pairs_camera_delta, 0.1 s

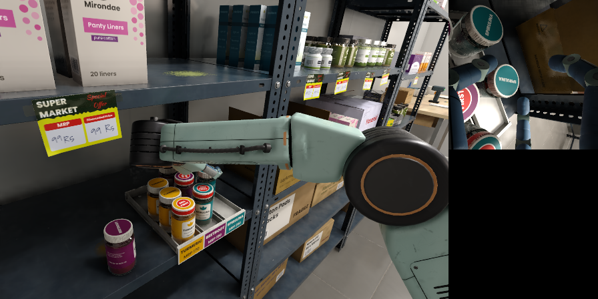R -50 23 675, 29 12 95, 92 -30 -24, 69, tips 0 -43 147, 37 21 146, -37 21 147. Base. Camera 1295, 8 -91 -40

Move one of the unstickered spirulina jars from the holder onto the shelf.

position x=+5 y=-1 z=+5 rotation rx=-1.7 ry=+7.7 rz=+3.6 grip=-1 index index_x=+0 index_y=+0 index_z=+0 middle middle_x=+0 middle_y=+0 middle_z=+0 | base forward=+0 left=+0 turn_left=+0.0
